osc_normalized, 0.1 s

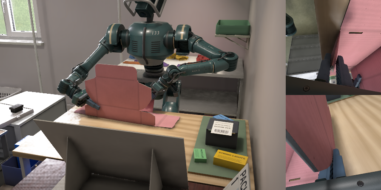R 540 -125 60, 8 91 -41, 100 -10 -1, 2. L 397 89 50, 18 -60 -78, 95 -10 29, 13. Base. Camera 1736 482 594, -90 -28 -34, -29 96 -2

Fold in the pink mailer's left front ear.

[0.000, 0.000, 0.000, 0.000, 0.000, 0.000, 1.00, -0.011, 0.040, 0.056, 0.000, 0.000, 0.000, 0.77, 0.000, 0.000, 0.000]
